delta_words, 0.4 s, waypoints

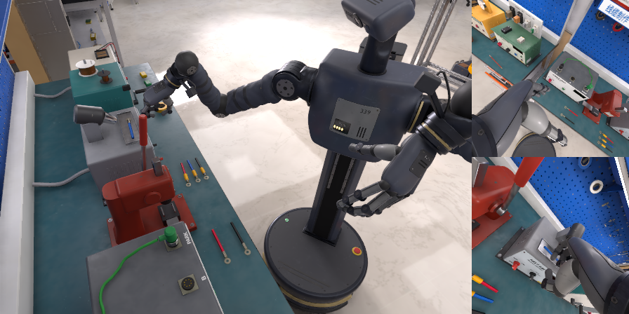R -269 621 874, -15 97 20, -91 -5 -41, 10, tips 18 29 106, 18 65 107, 6 43 74, -10 40 66, -21 39 60. L 211 415 395, -56 66 50, 29 -41 86, 96, tips 15 12 123, 21 -106 124, 4 -106 125, -13 -107 122, -28 -104 102. Camera 893, 0 68 73, 100 0 0

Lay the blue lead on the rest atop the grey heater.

done
